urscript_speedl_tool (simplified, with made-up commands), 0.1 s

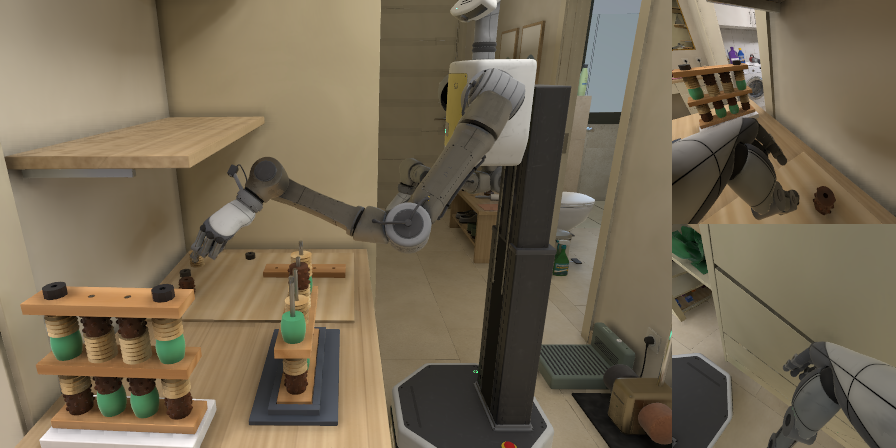R 249 558 1603, 38 93 0, -93 38 0, 104, tips 9 -10 133, 25 112 135, 7 113 135, -11 113 131. L -308 386 971, -49 84 23, 38 -3 93, 23, tips 14 -23 134, 17 -78 135, 7 -47 80, -11 -43 71. Base. Camera 1400, 0 31 95, 100 1 0

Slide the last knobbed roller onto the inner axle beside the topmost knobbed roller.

right: speedl(in_tool([0.000, 0.000, 0.000, 0.00, 0.00, 0.00]), a=5)
right: rq_move(0)
right: set_thumb([0.000, 0.000, 0.000])
right: set_index([0.000, 0.000, 0.000])
right: set_middle([0.000, 0.000, 0.000])
right: set_ring([0.000, 0.000, 0.000])
left: speedl(in_tool([0.063, 0.032, 0.187, 0.00, -0.01, 0.04]), a=5)
left: rq_move(197)
left: set_thumb([0.000, 0.000, 0.000])
left: set_index([0.000, 0.000, 0.000])
left: set_middle([0.000, 0.000, 0.000])
left: set_ring([0.000, 0.000, 0.000])
set_base([0.000, 0.000, 0.00])
